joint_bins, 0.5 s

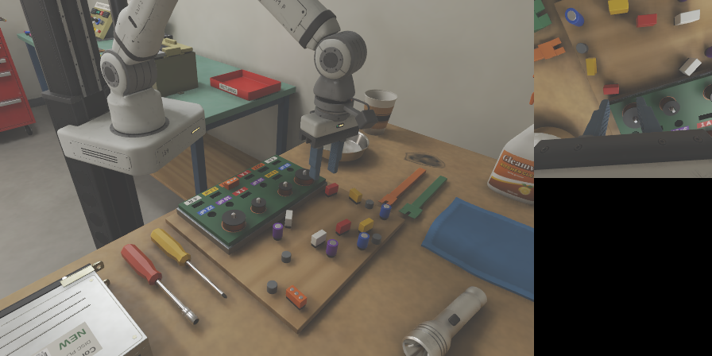R joints 12 35 89 -1 56 22, 635 -124 77, 0 -1 -100, -56 -83 1, 39. Torso joints 500. Camera 743 -713 443, -30 77 -55, 92 38 2

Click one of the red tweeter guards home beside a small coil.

125 138 119 129 127 135 90 128
